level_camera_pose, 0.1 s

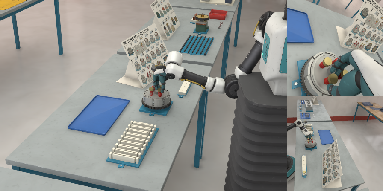R 91 927 1832, 0 100 0, -47 1 88, 25, tips 13 25 124, 23 65 125, 7 65 125, -10 43 56, -22 42 51. Base. Camera 1054, 0 47 88, 100 -1 0
R523732708500600500453501588025t500500500i500500500m500500500r500500500l500500500 B500500500

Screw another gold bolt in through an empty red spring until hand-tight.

R523732708501600500414501551025t501501500m500502500r500498504l500498504
